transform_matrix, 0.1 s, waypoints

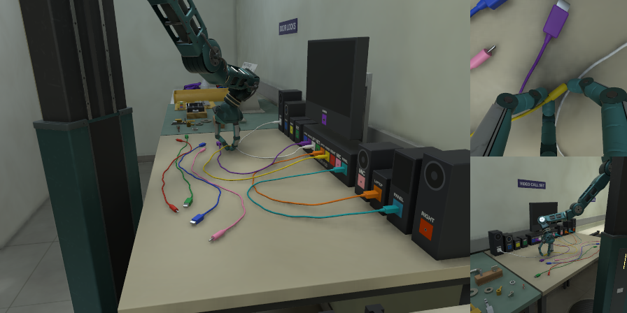R 103 427 867, 1 4 -100, 90 43 2, 22, tips 0 -11 153, 33 19 153, -8 4 153. Base. Camera 564 -681 1210, -35 88 -30, 93 36 -3
matrix: -0.435 0.900 0.006 0.103 0.900 0.435 0.036 0.427 0.030 0.021 -0.999 0.867; gripper: 0.022; thumb: 0.000 -0.011 0.153; index: 0.033 0.019 0.153; middle: -0.008 0.004 0.153
base: 0.000 0.000 0.000

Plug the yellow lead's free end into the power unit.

matrix: -0.437 0.899 0.018 0.103 0.872 0.419 0.252 0.425 0.219 0.126 -0.968 0.868; index: 0.032 0.018 0.153; middle: -0.007 0.004 0.153
